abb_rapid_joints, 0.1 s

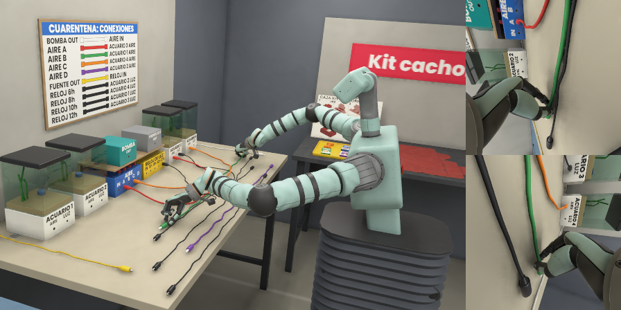R joints 99 66 -116 70 58 -49 60, 683 -496 830, 5 -67 -74, 100 6 1, 0, tips 13 33 103, 14 49 104, 6 37 53. L joints 73 55 -62 82 50 -91 59, 679 341 834, 7 67 -74, -99 10 -1, 0, tips 12 -31 105, 16 -46 106, 6 -36 58. Torso joints 165. Base. Camera 83 1523 1501, 29 -91 -30, -94 -33 7
T_ROB_R: MoveAbsJ [98.8,66.1,-116.2,70.2,57.9,-49.3,59.8], vmax, fine, tool0;
T_ROB_R: g_MoveTo 0.0;
T_ROB_R: Set_thumb [12.9,32.7,102.6];
T_ROB_R: Set_index [13.5,48.8,103.8];
T_ROB_R: Set_middle [5.5,37.2,53.4];
T_ROB_L: MoveAbsJ [72.7,54.5,-62.1,82.1,50.3,-90.6,58.6], vmax, fine, tool0;
T_ROB_L: g_MoveTo 0.0;
T_ROB_L: Set_thumb [12.1,-31.5,104.9];
T_ROB_L: Set_index [16.0,-46.3,106.1];
T_ROB_L: Set_middle [5.5,-36.3,58.3];
Set_torso [165.4];
Set_base [0.0,0.0,0.0];

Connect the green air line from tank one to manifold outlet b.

T_ROB_R: MoveAbsJ [98.7,66.0,-116.2,70.0,58.2,-49.2,59.5], vmax, fine, tool0;
T_ROB_R: Set_thumb [14.3,40.0,99.7];
T_ROB_R: Set_index [15.1,40.1,100.5];
T_ROB_R: Set_middle [5.5,37.3,53.3];
T_ROB_L: MoveAbsJ [72.6,54.4,-62.2,81.8,50.4,-90.3,58.4], vmax, fine, tool0;
T_ROB_L: Set_thumb [14.5,-48.0,99.0];
T_ROB_L: Set_index [16.4,-30.9,99.8];
T_ROB_L: Set_middle [5.5,-36.3,54.7];
Set_base [-0.2,0.1,0.0];
